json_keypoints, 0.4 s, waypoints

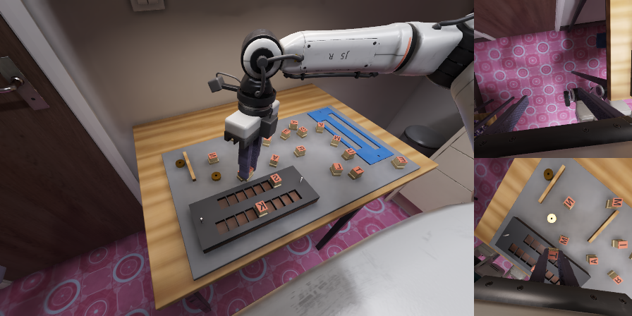R 404 -186 94, -5 7 -100, 48 -87 -8, 23. L 350 330 140, 0 0 -100, 0 -100 0, 128. Base. Head -25 47. Camera 142 -34 458, 62 -29 -73, -42 -91 0
{"right": {"points": [409.9, -194.3, 213.2, 393.5, -167.4, 95.4, 414.2, -204.9, 91.8]}, "left": {"points": [350.6, 330.3, 260.0, 350.7, 256.2, 140.0, 350.0, 404.2, 139.9]}, "base": [0.0, 0.0, 0.000], "head": [-0.438, 0.820]}

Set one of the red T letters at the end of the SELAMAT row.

{"right": {"points": [392.1, -140.4, 211.5, 373.6, -125.6, 93.4, 392.6, -131.4, 91.4]}, "left": {"points": [350.5, 330.3, 259.9, 350.7, 256.2, 140.0, 349.9, 404.2, 139.8]}, "head": [-0.436, 0.820]}
